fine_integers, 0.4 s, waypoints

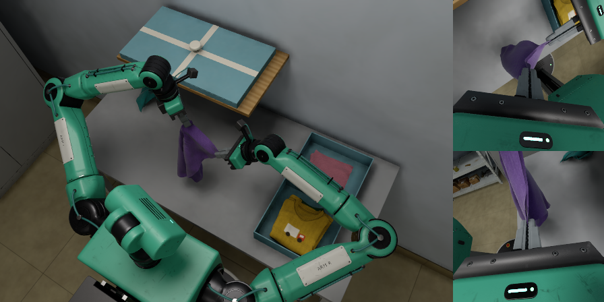R 449 37 321, -13 80 -58, 98 4 -18, 2. L 448 148 426, 0 -30 -95, -64 -73 23, 2. Base. Camera -51 -392 1452, 40 32 -86, 51 -86 -8
44853,3661,32133,-16493,-15659,-6513,219,44837,14813,42649,26740,-9767,1475,209,0,0,0

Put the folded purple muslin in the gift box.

45159,1613,35091,-17636,-17915,-5902,74,45161,14690,42978,26998,-8325,1310,0,-3,2,1
